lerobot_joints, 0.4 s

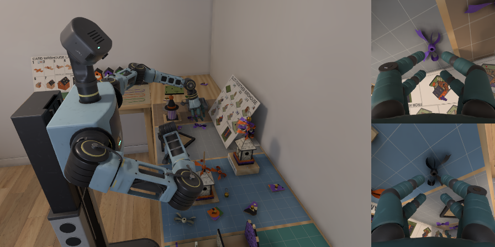R joints 62 8 -89 106 -130 81 133, 341 127 910, 18 26 -95, -82 57 0, 25, tips 19 -21 131, 19 20 131, -19 21 131, -19 -21 131. L joints 86 73 -106 72 -75 55 57, 528 507 912, 28 -14 -95, 44 90 0, 25, tips 19 21 131, 19 -21 131, -19 -20 131, -19 20 131. Torso joints 746. Base. Camera 248 -726 1636, 13 85 -52, 99 -16 -1
{"right_j1.pos": 62.0, "right_j2.pos": 7.6, "right_j3.pos": -89.0, "right_j4.pos": 106.4, "right_j5.pos": -129.8, "right_j6.pos": 80.9, "right_j7.pos": 132.5, "right_grip.pos": 22, "right_thumb_x.pos": 18.6, "right_thumb_y.pos": -20.5, "right_thumb_z.pos": 131.1, "right_index_x.pos": 18.6, "right_index_y.pos": 20.2, "right_index_z.pos": 131.3, "right_middle_x.pos": -18.6, "right_middle_y.pos": 20.7, "right_middle_z.pos": 131.2, "right_ring_x.pos": -18.6, "right_ring_y.pos": -20.6, "right_ring_z.pos": 131.2, "left_j1.pos": 86.1, "left_j2.pos": 72.9, "left_j3.pos": -105.6, "left_j4.pos": 71.7, "left_j5.pos": -75.0, "left_j6.pos": 55.2, "left_j7.pos": 57.3, "left_grip.pos": 22, "left_thumb_x.pos": 18.5, "left_thumb_y.pos": 20.7, "left_thumb_z.pos": 130.7, "left_index_x.pos": 18.6, "left_index_y.pos": -20.6, "left_index_z.pos": 130.9, "left_middle_x.pos": -18.6, "left_middle_y.pos": -20.4, "left_middle_z.pos": 130.7, "left_ring_x.pos": -18.6, "left_ring_y.pos": 20.5, "left_ring_z.pos": 130.8, "t1.pos": 745.9, "forward.pos": 0.0, "left.pos": 0.0, "turn_left.pos": 0.0}

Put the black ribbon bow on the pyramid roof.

{"right_j1.pos": 61.1, "right_j2.pos": 5.0, "right_j3.pos": -89.9, "right_j4.pos": 101.4, "right_j5.pos": -130.6, "right_j6.pos": 78.8, "right_j7.pos": 131.1, "right_grip.pos": 22, "right_thumb_x.pos": 18.6, "right_thumb_y.pos": -20.3, "right_thumb_z.pos": 131.5, "right_index_x.pos": 18.6, "right_index_y.pos": 20.5, "right_index_z.pos": 131.3, "right_middle_x.pos": -18.6, "right_middle_y.pos": 20.3, "right_middle_z.pos": 131.4, "right_ring_x.pos": -18.6, "right_ring_y.pos": -20.2, "right_ring_z.pos": 131.5, "left_j1.pos": 86.1, "left_j2.pos": 73.0, "left_j3.pos": -105.7, "left_j4.pos": 71.9, "left_j5.pos": -75.3, "left_j6.pos": 54.9, "left_j7.pos": 57.6, "left_grip.pos": 23, "left_thumb_x.pos": 18.5, "left_thumb_y.pos": 20.7, "left_thumb_z.pos": 130.6, "left_index_x.pos": 18.6, "left_index_y.pos": -20.9, "left_index_z.pos": 130.9, "left_middle_x.pos": -18.6, "left_middle_y.pos": -20.5, "left_middle_z.pos": 130.6, "left_ring_x.pos": -18.6, "left_ring_y.pos": 20.5, "left_ring_z.pos": 130.7, "t1.pos": 745.9, "forward.pos": 0.1, "left.pos": 0.0, "turn_left.pos": 0.0}
